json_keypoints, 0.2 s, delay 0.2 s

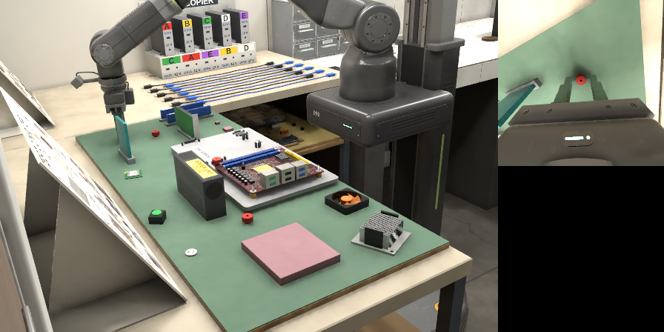R 649 -273 35, 0 0 -100, -33 -94 0, 36. Base. Camera 966 997 483, -43 -80 -41, -87 50 -6
{"arm": {"points": [649.9, -273.3, 154.7, 658.5, -246.6, 34.7, 640.1, -299.1, 34.6]}, "base": [0.0, 0.0, 0.000]}

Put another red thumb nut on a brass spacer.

{"arm": {"points": [650.0, -272.6, 151.9, 658.9, -246.4, 31.9, 640.5, -298.9, 31.9]}, "base": [0.0, 0.1, 0.000]}
